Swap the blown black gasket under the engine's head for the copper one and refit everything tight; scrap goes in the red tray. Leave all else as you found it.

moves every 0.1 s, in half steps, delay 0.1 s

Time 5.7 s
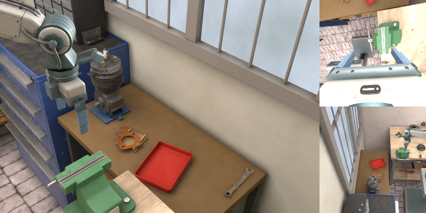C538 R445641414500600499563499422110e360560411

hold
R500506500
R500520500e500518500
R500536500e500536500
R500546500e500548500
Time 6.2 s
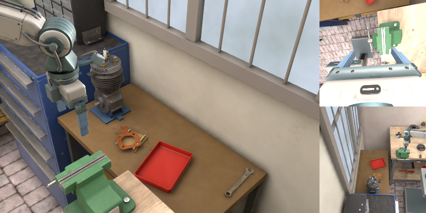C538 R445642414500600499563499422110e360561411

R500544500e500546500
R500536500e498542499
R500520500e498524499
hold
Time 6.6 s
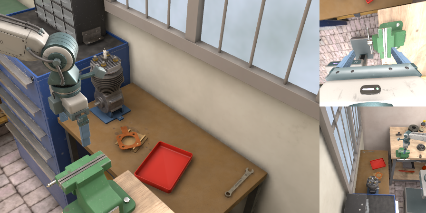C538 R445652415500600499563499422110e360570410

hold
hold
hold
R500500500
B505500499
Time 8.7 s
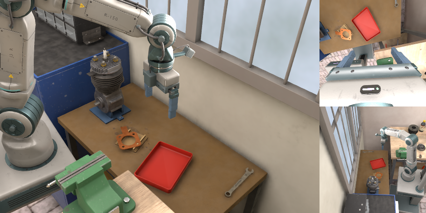C538 R501652445500600499556499417110e415571448

hold
hold
R500498500500502500500
R496484505500512500500
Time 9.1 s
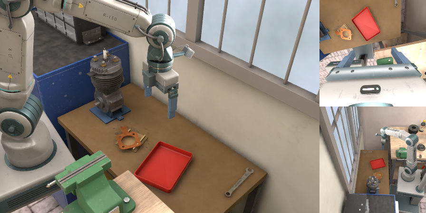C538 R500652444500600499556499417110e415571448

R492470514502524501500
R478464541502538501500
R462466569500548500500
R448478589500550500500
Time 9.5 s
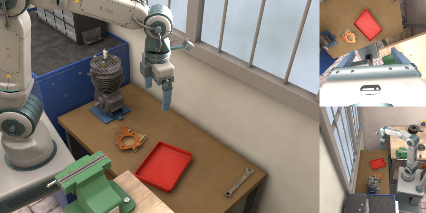C538 R497646449500600500538500408110e412570448

R445490597500548500500
R444500599501548503500
R444500600501548503500
R444500600500550500500
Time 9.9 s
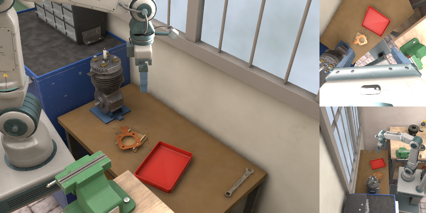C538 R486644469500600500504500400110e403569450

R444500599500550500500
R445500597502550501500
R445500597501550503500
R444500599499550502500
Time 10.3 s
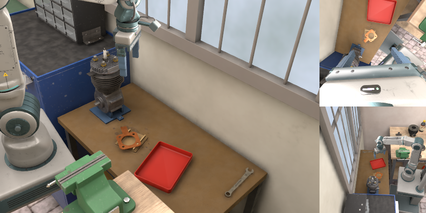C538 R476644487500600500474500403110e398569451

R444500600500550500500
R444500599502550501500
R445500597502550501500
R444500599499550502500
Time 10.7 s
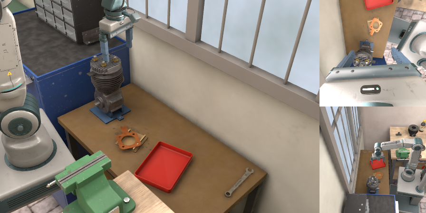C538 R464644510500600500439500421110e398569453

R444500599500550500500
R444502599500550500500
R446504595502548501500
R451516586502548501500
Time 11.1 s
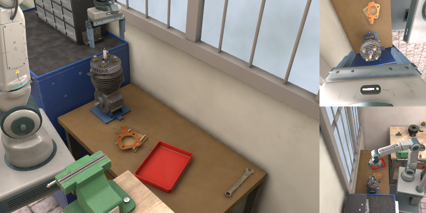C538 R454644528500600499418500443110e403570458

R459526572502548501500
R474530546500540500500
R489524522500526500500
R499514504500512500500
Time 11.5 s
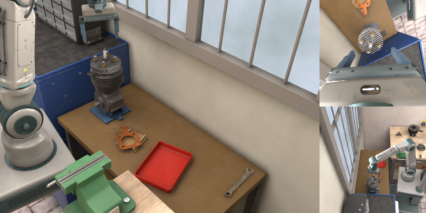C538 R446649543500600500404500472110e410571464

R501504498502504501500
hold
hold
R500500500
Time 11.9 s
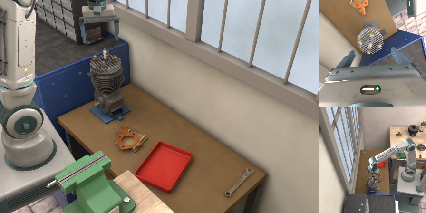C538 R445650543500600500403500477110e410572465

hold
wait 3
R504504517500500500460
R508512533500502500460
R513526554500502500460
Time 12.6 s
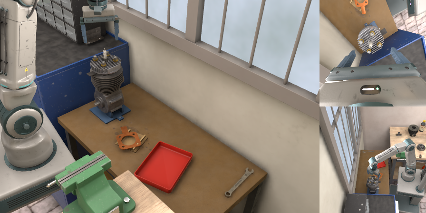C538 R445651544500600500403500477107e411572466

R515538560500502500460
R509550542500502500463e545522539
R504556519
R501542503
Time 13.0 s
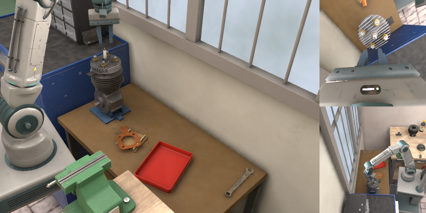C538 R448660555500600500402500479030e420576474

R501522498
hold
R501502498
hold
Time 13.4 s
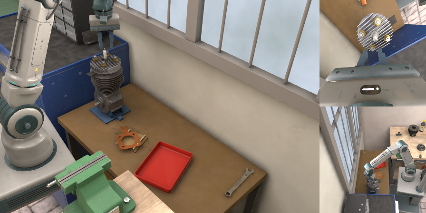C538 R448664555500600500402500479030e422577476

hold
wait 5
R500508500500500500494
R500518500
R500524500
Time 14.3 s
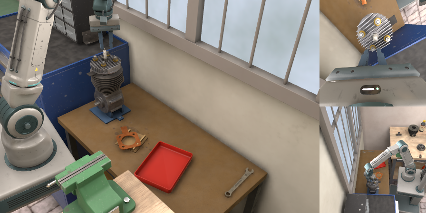C538 R448665555500600500402500479024e422577476

R500526500
R500524500
R501520498
R500512500
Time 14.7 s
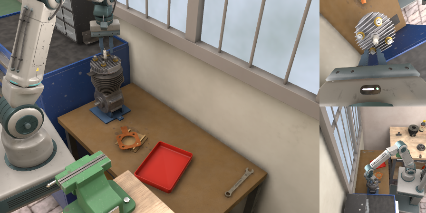C538 R448670555500600500402500479024e423578477

hold
hold
R500498500500498500476
hold
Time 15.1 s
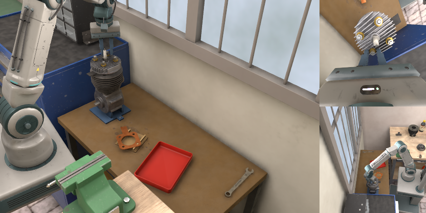C538 R448671555500600500402500479024e423578478

hold
hold
R500500500500498500500
R500500500500488500500
R500500500500476500500
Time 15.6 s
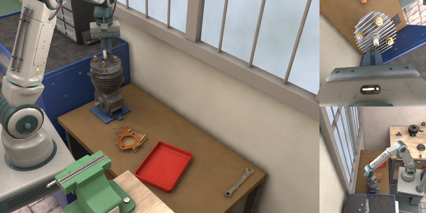C538 R448671555500600500403500478012e423578477

R500500500500478500500
hold
hold
R501500498499494502512
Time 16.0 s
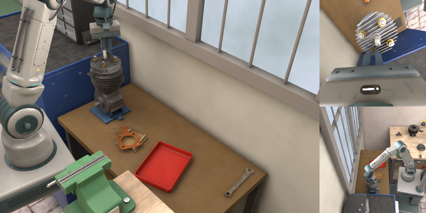C538 R448671555500600500405500469012e424578477

hold
hold
hold
hold
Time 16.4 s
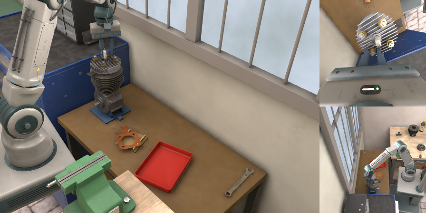C538 R448671555500600500406499467024e424578477

hold
R500484500
R500464500
R503438499501506498500
R507422492500510500526
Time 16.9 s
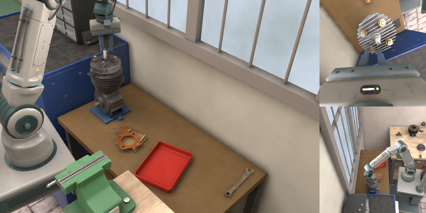C538 R448667555500600500406499467024e423578477

R531430469500514500500
R559452443500516500500
R576478427500516500500
R578494421500514500500
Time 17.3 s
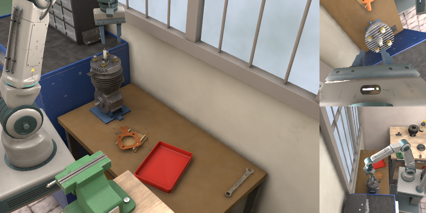C538 R456654547500600500403500477050e419575471

R581500420500514500500
R582500421500516500500
R581500420500516500500
R581502420498514499500
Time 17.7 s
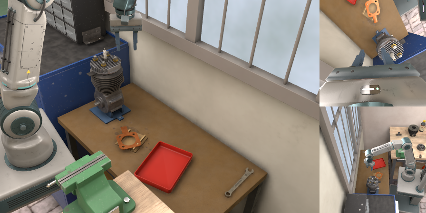C538 R473654531500600500401500487050e419573465

R581500420498514499500e521502478
R582500421500514500500
R582500421500514500500
R581500420500514500500
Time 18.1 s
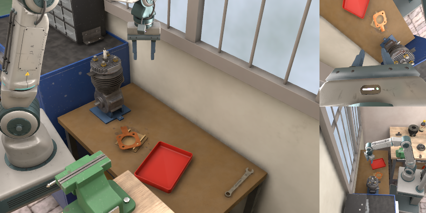C538 R489654514499600500400499497050e422574461

R581500420498514499500
R581500420499514497500
R581500420501514498500
R581500420500514500500
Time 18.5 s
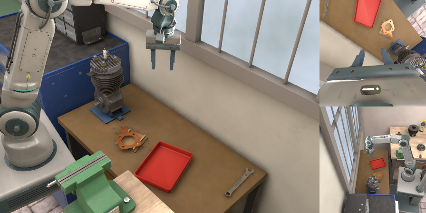C538 R505654498500600500400500507050e428575458

R582500421500514500500
R583500421500514500500
R581500420500514500500e554526478
R581502420498514499500e557530475
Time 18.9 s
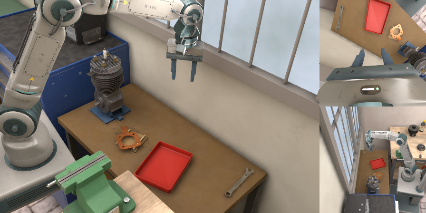C538 R520654483499600500401499516050e438579455

R581504420499516497500e558536478
R580504422501516498500e560542478
R580510422500516500500e564546480
R581520420500516500500e569552477
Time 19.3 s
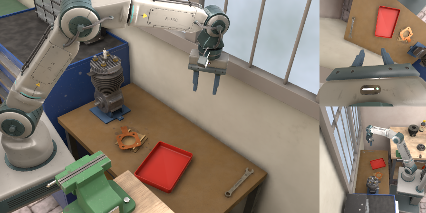C538 R538654465500600500404500528050e450587450

R578536425500516500500
R573546428500518500500
R566560436499520497500
R559574442499520497500
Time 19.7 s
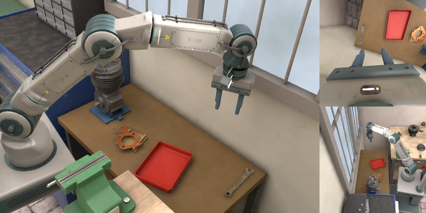C538 R554662449499600500408499539050e464599446

R551586451500520500500
R543596461500520500500
R531606471500518500500
R520608482501518498500
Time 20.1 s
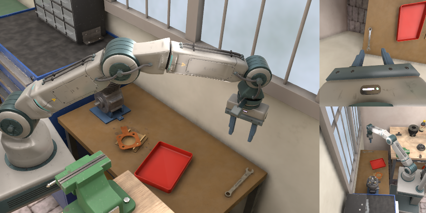C538 R563678441499600500414499551050e475613442

R513610488500516500500
R508612495498516499500e520540493
R506612502498514499500
R506610507501514498500
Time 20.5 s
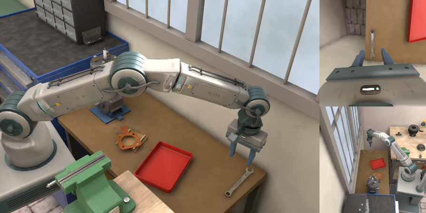C538 R566700438499600500420499560050e480622441

R516598515500512500500
R524584522500510500500
R528566528
R528550528
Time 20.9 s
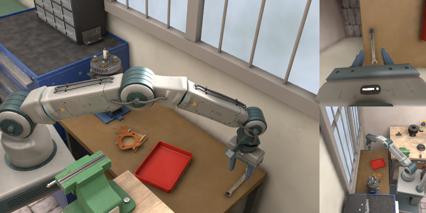C538 R569721440499600500426500567050e485635443

R522530521
R513516511
R505504504
hold
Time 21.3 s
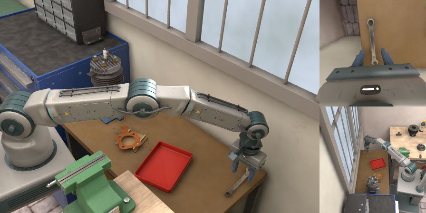C538 R573728445500600500426500567050e488646445

hold
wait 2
R501508503500500500478
R502518505
R505532508
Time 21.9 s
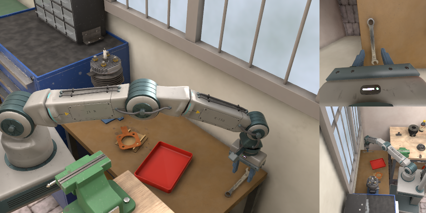C538 R573729445500600500426500567035e489647446

R508540507
R504538506
R501526503
R500510500
